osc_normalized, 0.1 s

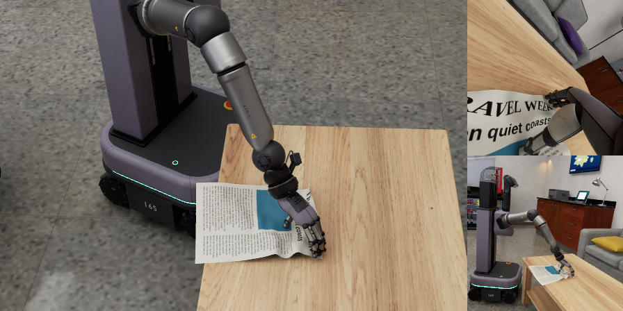R 588 -370 440, 0 -6 -100, 97 -24 2, 81, tips 12 -12 103, 18 90 104, 3 91 105, -10 90 102. Camera 1109 -1379 1699, -42 61 -67, 85 53 -5

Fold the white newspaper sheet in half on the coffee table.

[0.007, -0.001, 0.000, 0.000, 0.000, 0.000, -1.00, 0.000, 0.000, 0.000, 0.000, 0.000, 0.000, -0.001, -0.006, -0.003, 0.000, 0.000, 0.000]
